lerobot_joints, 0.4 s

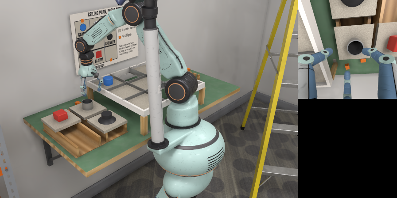R joints -20 25 97 -3 52 -35, 476 168 163, 0 -1 -100, 55 83 -1, 83, tips 0 -49 146, 43 25 147, -43 25 147. Torso joints 303. Base. Camera -815 957 891, 64 -61 -47, -69 -73 0
{"j1.pos": -19.6, "j2.pos": 25.4, "j3.pos": 97.3, "j4.pos": -3.2, "j5.pos": 51.8, "j6.pos": -34.8, "grip.pos": 59, "thumb_x.pos": 0.0, "thumb_y.pos": -49.4, "thumb_z.pos": 146.1, "index_x.pos": 42.9, "index_y.pos": 25.3, "index_z.pos": 146.7, "middle_x.pos": -43.1, "middle_y.pos": 24.8, "middle_z.pos": 146.8, "t1.pos": 302.7, "forward.pos": 0.0, "left.pos": 0.0, "turn_left.pos": 0.0}

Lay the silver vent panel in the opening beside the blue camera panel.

{"j1.pos": -22.7, "j2.pos": 27.7, "j3.pos": 98.5, "j4.pos": -3.3, "j5.pos": 48.5, "j6.pos": -35.7, "grip.pos": 59, "thumb_x.pos": 0.0, "thumb_y.pos": -49.6, "thumb_z.pos": 146.1, "index_x.pos": 43.5, "index_y.pos": 25.5, "index_z.pos": 146.6, "middle_x.pos": -43.6, "middle_y.pos": 25.1, "middle_z.pos": 146.7, "t1.pos": 302.8, "forward.pos": 0.0, "left.pos": 0.0, "turn_left.pos": 0.0}
